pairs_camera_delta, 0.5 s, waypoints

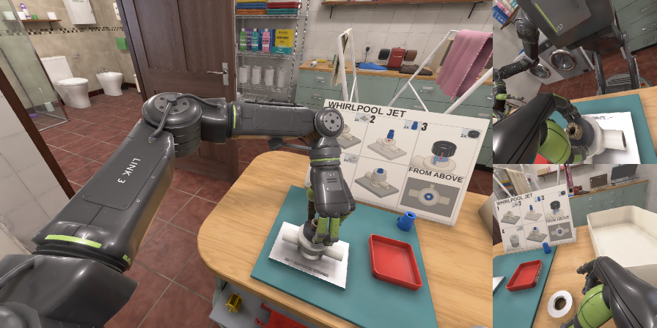R 452 280 305, -55 27 79, 67 -43 61, 71, tips 15 -12 123, 15 104 124, 6 43 75, -10 40 66, -22 39 60. L 153 140 473, 0 83 56, -9 -56 82, 42, tips 14 -16 124, 24 -73 125, 6 -74 125, -10 -42 56, -22 -42 51. Base. Camera 489, 0 -83 -56

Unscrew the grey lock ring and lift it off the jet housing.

R: position x=+0 y=+0 z=+0 grip=-1 thumb thumb_x=+0 thumb_y=+0 thumb_z=+0 index index_x=+0 index_y=+2 index_z=-1 middle middle_x=+0 middle_y=+0 middle_z=+0 ring ring_x=+0 ring_y=+0 ring_z=+0 little little_x=+0 little_y=+0 little_z=+0 | L: position x=+0 y=+0 z=+1 rotation rx=+0.3 ry=-48.3 rz=-33.1 grip=-15 thumb thumb_x=+4 thumb_y=-39 thumb_z=-12 index index_x=-3 index_y=+20 index_z=-6 middle middle_x=+0 middle_y=+21 middle_z=-8 ring ring_x=+0 ring_y=-1 ring_z=-1 little little_x=+1 little_y=+1 little_z=+1 | base forward=+0 left=+0 turn_left=+0.0
